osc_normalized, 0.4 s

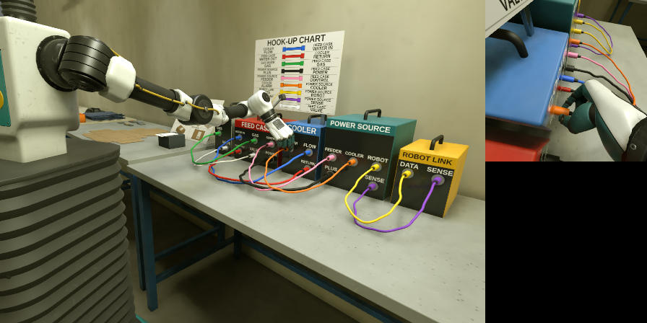R 640 -534 122, 47 -9 -88, -52 -83 -19, 3, tips 14 35 124, 15 60 126, 6 45 62, -10 44 56, -22 42 51. Base. Camera -475 -747 377, 90 33 -28, 35 -94 3

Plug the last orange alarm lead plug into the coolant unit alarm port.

[-0.035, -0.012, -0.020, 0.000, 0.000, 0.000, 1.00, -0.064, -0.183, 0.090, -0.044, 0.192, 0.104, 0.000, 0.000, 0.000, 0.000, 0.000, 0.000, 0.000, 0.000, 0.000, 0.001, -0.001, 0.002]
